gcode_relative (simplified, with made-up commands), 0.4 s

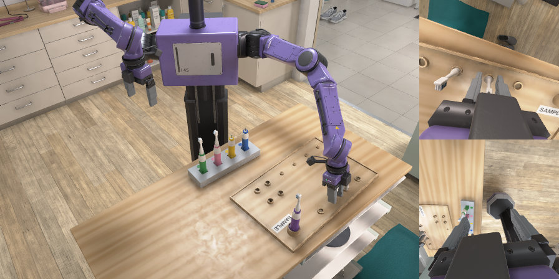R 475 -159 366, 0 0 -100, -57 -82 0, 94. L 621 505 35, 12 13 -98, 74 -67 0, 33. Base. Camera 1432 151 1004, -75 -7 -65, -5 100 -5

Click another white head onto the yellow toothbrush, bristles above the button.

T2 G91 G1 X-0.3 Y0.0 Z4.3 A0.0 B0.0 C0.0 S0.0
